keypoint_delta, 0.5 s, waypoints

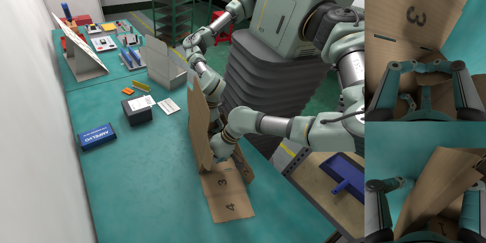R 128 646 566, 0 100 -3, 17 -3 -98, 48, tips 0 -30 133, 28 17 134, -27 16 133. L 120 619 377, -31 95 -4, -44 -18 -88, 1, tips 0 7 130, 4 -3 130, -12 -4 133. Base. Camera 655, 2 72 69, 100 -3 0

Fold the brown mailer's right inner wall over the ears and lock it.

R495495522508505463505490479t500502500i496497498m503498499 L499507498500499496504501504t500488493i485509486m522510482 B500500500
